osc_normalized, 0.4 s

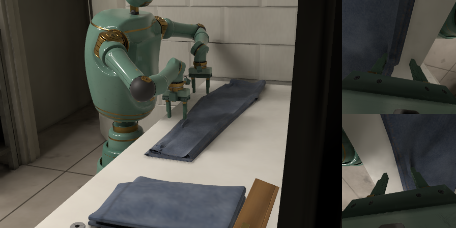R 328 -135 47, 1 -1 -100, 100 -2 1, 61. L 311 251 46, 1 0 -100, -100 -4 -1, 60. Base. Camera 995 -1830 700, -36 87 -33, 93 37 -4

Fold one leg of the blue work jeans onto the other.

[0.061, -0.243, 0.202, 0.002, -0.003, -0.332, -0.11, 0.057, 0.193, 0.208, -0.003, 0.004, 0.325, -0.10, 0.000, 0.000, 0.000]
